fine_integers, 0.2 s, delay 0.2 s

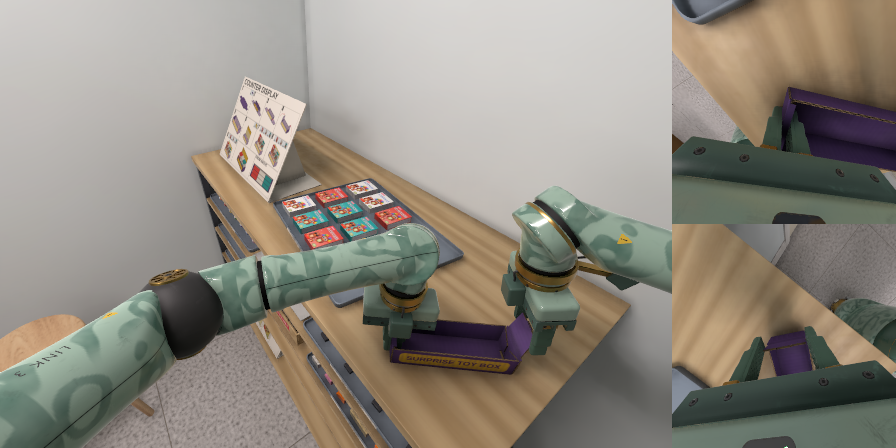R 500 -256 83, 1 -21 -98, -100 -2 -1, 55. L 493 -49 19, 0 0 -100, 2 -100 0, 8. Base. Head 7 36. Camera 162 11 513, 80 10 -59, 12 -99 0
49963,-25640,8269,21329,-20983,2294,5539,49302,-4863,1855,-31394,-288,20,771,0,0,0,1209,6369

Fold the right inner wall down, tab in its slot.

50054,-26799,8845,23095,-19766,2145,7001,49306,-4986,1812,-31430,-299,33,758,-7,-5,-1,1209,6369
